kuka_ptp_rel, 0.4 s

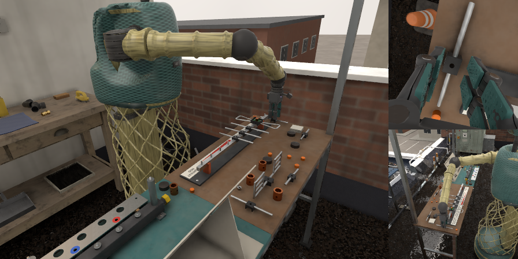R joints 90 -13 61 75 -82 -62 97, 637 348 48, 0 0 -100, -18 -98 0, 35. Torso joints 812. Base. Camera 888 -1019 616, -46 77 -44, 87 49 -5

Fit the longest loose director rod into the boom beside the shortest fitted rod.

PTP_REL {A1 -0.79, A2 -0.37, A3 -0.27, A4 -0.68, A5 -0.74, A6 -0.22, A7 0.12}
SET_torso({t1 -5.2})
